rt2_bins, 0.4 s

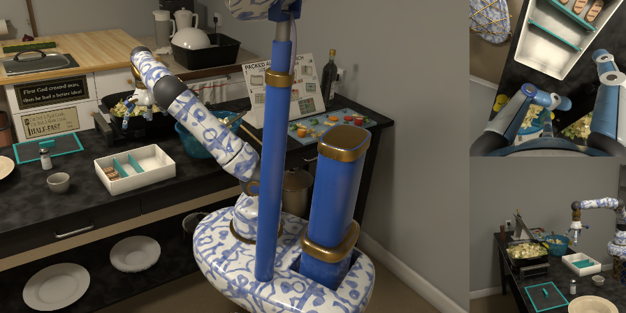R 599 -103 1020, -1 0 -100, 91 -41 -1, 128, tips 0 29 108, 71 41 146, -91 52 134. Base. Camera -441 857 1690, 49 -72 -50, -82 -57 2

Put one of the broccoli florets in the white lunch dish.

0 128 127 130 128 128 128 39 128 128 128 124 125 129 137 123 134 128 128 128
